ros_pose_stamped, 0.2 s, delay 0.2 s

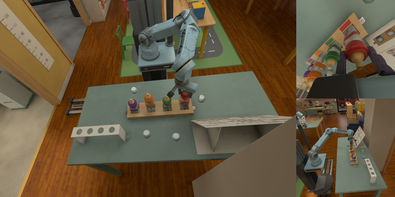R 629 175 164, 0 1 -100, 50 87 1, 48. Base. Camera 1086 75 806, -56 -10 -82, 2 99 -13
pose: {position: {x: 0.6286, y: 0.1752, z: 0.1636}, orientation: {x: 0.259, y: 0.966, z: 0.003, w: 0.000}}
gripper: {position: 0.0484}
base: {forward: 0.0000, left: 0.0000, turn_left: 0.000}

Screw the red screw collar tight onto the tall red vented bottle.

pose: {position: {x: 0.6286, y: 0.1754, z: 0.1606}, orientation: {x: 0.263, y: 0.965, z: -0.001, w: 0.002}}
gripper: {position: 0.0586}
